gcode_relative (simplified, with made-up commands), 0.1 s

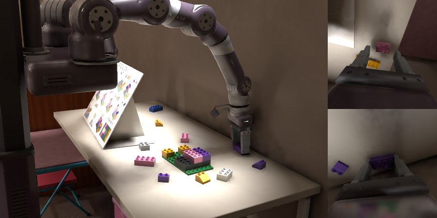R 578 -194 22, 11 -2 -99, 25 97 0, 62. L 373 531 60, 0 0 -100, 3 100 0, 67. Base. Camera -232 -1086 481, 47 84 -27, 88 -48 2

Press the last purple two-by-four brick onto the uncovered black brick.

T1 G91 G1 X-0.1 Y-0.6 Z0.1 A0.0 B0.0 C0.0 S52.6
